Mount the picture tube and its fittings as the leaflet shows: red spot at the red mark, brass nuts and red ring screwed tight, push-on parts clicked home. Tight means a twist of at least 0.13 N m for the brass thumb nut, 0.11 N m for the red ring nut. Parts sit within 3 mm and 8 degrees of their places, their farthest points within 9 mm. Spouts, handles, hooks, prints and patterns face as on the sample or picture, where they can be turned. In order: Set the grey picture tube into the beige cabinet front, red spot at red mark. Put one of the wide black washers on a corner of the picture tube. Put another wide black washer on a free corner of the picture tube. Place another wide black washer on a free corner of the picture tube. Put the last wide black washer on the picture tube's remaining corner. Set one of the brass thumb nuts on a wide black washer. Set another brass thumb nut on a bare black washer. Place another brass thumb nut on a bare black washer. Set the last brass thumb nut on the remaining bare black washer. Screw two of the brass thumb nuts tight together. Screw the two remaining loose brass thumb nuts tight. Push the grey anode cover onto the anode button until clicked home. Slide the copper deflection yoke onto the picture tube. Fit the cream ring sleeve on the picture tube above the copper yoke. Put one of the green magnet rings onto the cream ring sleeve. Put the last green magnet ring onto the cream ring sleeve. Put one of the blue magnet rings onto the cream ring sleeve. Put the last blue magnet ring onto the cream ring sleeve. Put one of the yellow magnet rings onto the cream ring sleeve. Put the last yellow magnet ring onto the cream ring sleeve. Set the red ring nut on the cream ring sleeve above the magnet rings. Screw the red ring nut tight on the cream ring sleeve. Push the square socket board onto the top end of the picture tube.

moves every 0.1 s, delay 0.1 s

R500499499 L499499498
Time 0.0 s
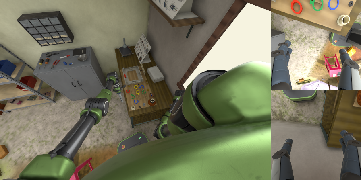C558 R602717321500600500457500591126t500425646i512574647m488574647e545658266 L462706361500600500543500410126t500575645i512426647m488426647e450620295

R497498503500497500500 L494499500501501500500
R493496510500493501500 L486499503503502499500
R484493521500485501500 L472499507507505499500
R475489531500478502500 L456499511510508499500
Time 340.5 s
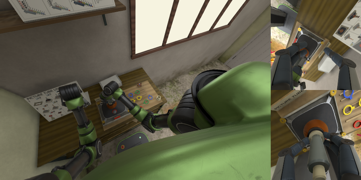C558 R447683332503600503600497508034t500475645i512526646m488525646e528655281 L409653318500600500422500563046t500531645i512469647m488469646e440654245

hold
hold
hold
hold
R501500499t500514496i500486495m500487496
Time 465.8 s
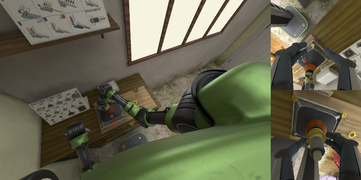C558 R436699328500600503569498572052t500465645i512535646m488533646e518651288 L407688276501600500409500541046t500531645i512469647m488469646e460653194

R503483499500499500500
R514477498501495501500
R528477497502491503500
R546487497503486505500
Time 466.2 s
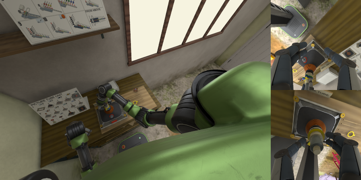C558 R438694328500600504567498574053t500464645i512535646m488534646e520651288 L407688276501600500409501541046t500531645i512469647m488469646e460653194

R559497498505483506500
R567505501507481508500
R570508505510481509500
R570507512512483509500
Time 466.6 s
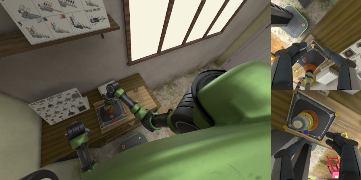C558 R453692327493599508555498583053t500464645i512535646m488534646e530655282 L407688276501600500409501541046t500531645i512469647m488469646e460653194

R568507517514485508500
R563512524515485505500
R557520528514485502500
R550530532512484498500
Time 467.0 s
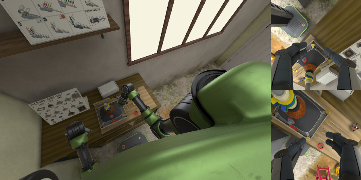C558 R476696334479596521538488592053t500464645i512535646m488534646e545658270 L407688276501600500409500541046t500531645i512469647m488469646e460653194

R543539533510483494500
R537547534508482491500
R532551533505482489500
R528554533502481488500
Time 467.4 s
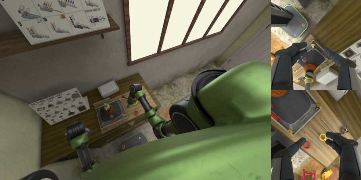C558 R490708345480594527519477595053t500464645i512535646m488534646e545658271 L407688276501600500409500541046t500531645i512469647m488469646e460653194

R526555531499481488500
R522554530496482488500
R520552527493484488500
R514546521489487489500
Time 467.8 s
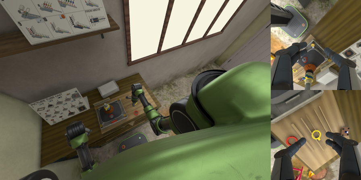C558 R498724353486596523499476597053t500464645i512535646m488534646e541657280 L407688276501600500409500541046t500531645i512469647m488469646e460653194

R509539514486491489500
R504530507486495491500
R502521503487498492500
R501513500491499495500
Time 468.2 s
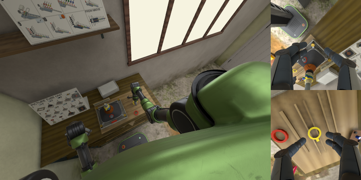C558 R501738359495600509485491598053t500464645i512535646m488534646e534652297 L407688276501600500409500541046t500531645i512469647m488469646e460653193

hold
R501503498498500499500
hold
hold
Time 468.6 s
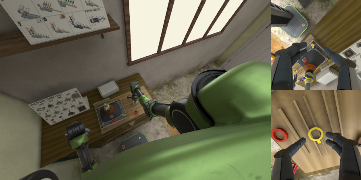C558 R502742359500600501484499599053t500464645i512535646m488534646e530648304 L407688276501600500409500541046t500531645i512469647m488469646e460653193

hold
hold
R500506499
R500512499499500500500
R500517499
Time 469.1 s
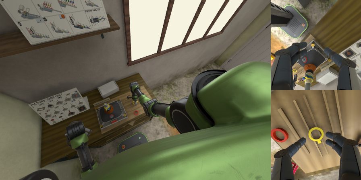C558 R502742359500600500484500599053t500464645i512535646m488534646e530648305 L407688276501600500409500541046t500531645i512469647m488469646e460653193

R500518499
R501515499
R501511499
R501506499
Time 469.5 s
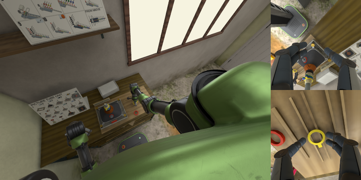C558 R502748359500600499484501599053t500464645i512535646m488534646e528645310 L407688276501600500409500541046t500531645i512469647m488469646e460653193

R500503499
hold
Rm500501501
Ri500501501
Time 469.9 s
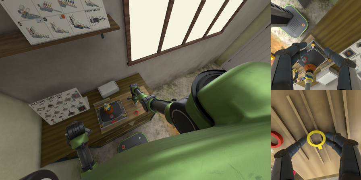C558 R502749359500600500484500599053t500464645i512534646m488534646e527645311 L407688276501600500409500541046t500531645i512469647m488469646e460653194

hold
Ri500502501m500502501
hold
Rm500503501
Ri500503500
Rm500503500
Rm500504500
Rt500505500i500496500m500496500
R500499499
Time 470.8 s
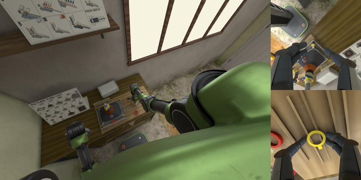C558 R502749359500600500484500599053t500465645i512535646m488534646e527645311 L407688276501600500409500541046t500531645i512469647m488469646e460653194

Ri500495500m500495500
Rt500504500i500495500m500495500
R501499498t500499500i500500501m500495500
Rt500499500i500501500m500495500
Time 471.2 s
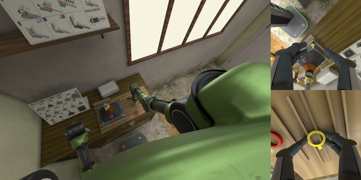C558 R502749359500600500484500599045t500469645i512531647m488530647e528645311 L407688276501600500409500541046t500531645i512469647m488469646e460653193

Rt500504499i500497499m500498499
Rt500509498i500493498m500497499
R500498500501500500500t500513497i500491498m500494498
R500491500503500501500t500511498i500492499m500493499
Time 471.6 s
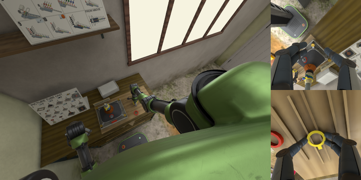C558 R502749359500600500484500599043t500470645i512530646m488530646e528645311 L407688276501600500409500541046t500531645i512469647m488469646e460653193

R500483498505500502500m500492498
R499473494506502503500
R495466488507504505500i500491498
R488460478507508507500
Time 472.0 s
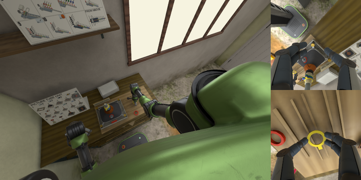C558 R501744358498600505485495599042t500471645i512531646m488530646e531649303 L407688276501600500409500541046t500531645i512469647m488469646e460653193

R481456468506512509500
R475454460505515510500
R470453457502517510500
R467453458500518510500
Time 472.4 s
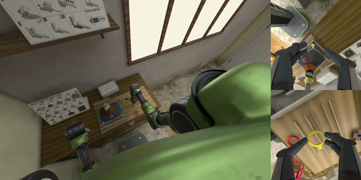C558 R495730349490599513498487599042t500470645i512530646m488529646e537655286 L407688276501600500409500541046t500531645i512469647m488469646e460653194

R464453460497519509500
R462452463495519507500
R459452466494519505500
R457452470493519503500
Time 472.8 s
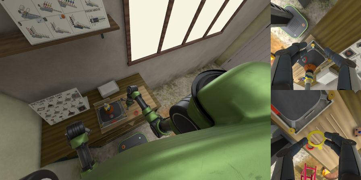C558 R483715338484598513520490597042t500470645i512530646m488529646e542657275 L407688276501600500409500541046t500531645i512469647m488469646e460653194

R455452474493520502500
R452451479493521501500
R451451482494522500500
R449452486495523499500
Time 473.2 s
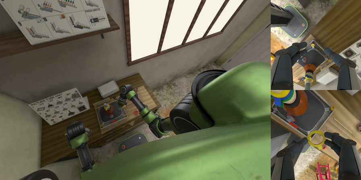C558 R468700330485598510541497591042t500470645i512530646m488529646e540657275 L407688276501600500409500541046t500531645i512469647m488469646e460653194

R449453489496524500500
R448453492498525500500
R448455495500526501500
R449462498501525502500
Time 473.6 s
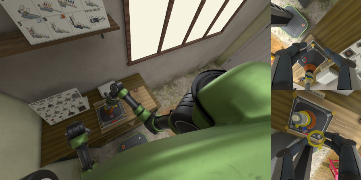C558 R452685327489599510564499577042t500470645i512530646m488529646e533656280 L407688276501600500409500541046t500531645i512469647m488469646e460653194

R453473500501523502500
R466488502501516502500
R480501502
R492507502501504501500
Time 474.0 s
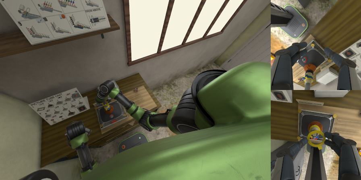C558 R438677327491599513580500560042t500470645i512530646m488529646e524653284 L407688276501600500409500541046t500531645i512469647m488469646e460653194

hold
hold
R501501499
hold
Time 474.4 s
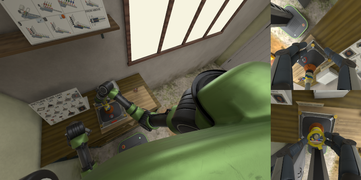C558 R436679328490599514581500558042t500470645i512530646m488529646e523653284 L407688276501600500409500541046t500531645i512469647m488469646e460653194

hold
hold
hold
R501505499501500500500
R501510498502501500500
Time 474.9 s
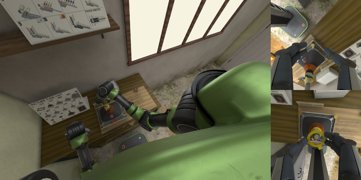C558 R436679328490598514581500558042t500470645i512530646m488529646e523653284 L407688276501600500409500541046t500531645i512469647m488469646e460653194

R501516498
R501518498
R501519499
R501519499
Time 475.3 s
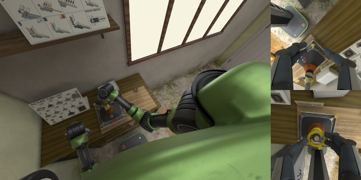C558 R436684327491598516582499557042t500470645i512530646m488529646e524654283 L407688276501600500409500541046t500531645i512469647m488469646e460653194

R501518499
R502515498
hold
R502505499
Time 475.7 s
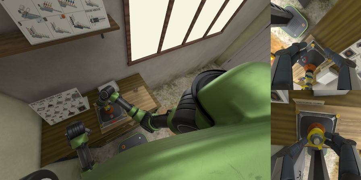C558 R436690327491598516582499557042t500470645i512530646m488529646e526654282 L407688276501600500409500541046t500531645i512469647m488469646e460653194

R501502499
hold
hold
hold
hold
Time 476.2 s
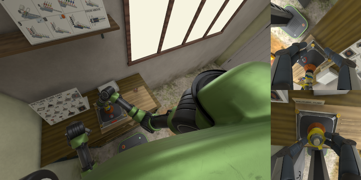C558 R436691327491598516582499557042t500470645i512530646m488529646e526654281 L407688276501600500409500541046t500531645i512469647m488469646e460653194

R501501500500499501500
R501502500
R502504500499499501500
R502506500
R501506499
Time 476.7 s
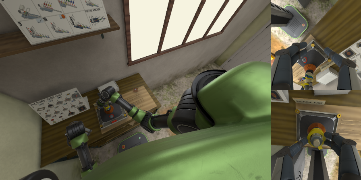C558 R436692327489598515581500558042t500470645i512530646m488529646e527654281 L407688276501600500409500541046t500531645i512469647m488469646e460653194

R501505499
R500504499
hold
R500501500
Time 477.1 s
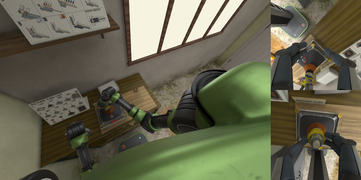C558 R436693327489598515581500558042t500470645i512530646m488529646e527654281 L407688276501600500409500541046t500531645i512469647m488469646e460653194

R500500501499500499500
R500501501498500498500
R500501501497500497500
R500501501495500497500
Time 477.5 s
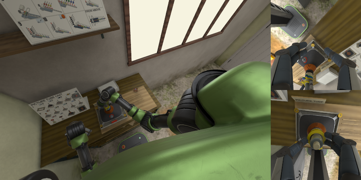C558 R436694328491599514581500558042t500470645i512530646m488529646e526654282 L407688276501600500409500541046t500531645i512469647m488469646e460653194

R500500501495500496500
R500501500494500496500
R500501500495500496500
hold
